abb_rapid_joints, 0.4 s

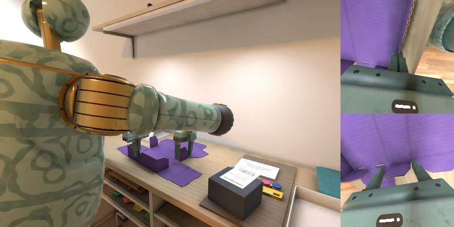R joints 89 25 -86 78 118 -107 7, 559 -125 29, -12 2 -99, 98 -17 -12, 76. L joints 86 21 -87 112 110 -114 26, 426 41 44, 1 0 -100, -98 17 -1, 2. Torso joints 213. Base. Camera -89 -533 394, 78 58 -21, 59 -80 -1
T_ROB_R: MoveAbsJ [89.1,24.5,-85.8,78.3,117.7,-107.2,7.3], vmax, fine, tool0;
T_ROB_R: g_MoveTo 76.2;
T_ROB_L: MoveAbsJ [85.7,21.5,-86.9,111.5,109.7,-113.5,26.4], vmax, fine, tool0;
T_ROB_L: g_MoveTo 2.5;
Set_torso [212.5];
Set_base [0.0,0.0,0.0];

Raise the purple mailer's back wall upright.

T_ROB_R: MoveAbsJ [91.9,26.9,-86.5,85.3,121.0,-108.9,12.7], vmax, fine, tool0;
T_ROB_L: MoveAbsJ [84.5,21.4,-87.0,110.8,108.5,-113.1,25.4], vmax, fine, tool0;
T_ROB_L: g_MoveTo 0.4;
Set_base [0.0,0.1,0.0];
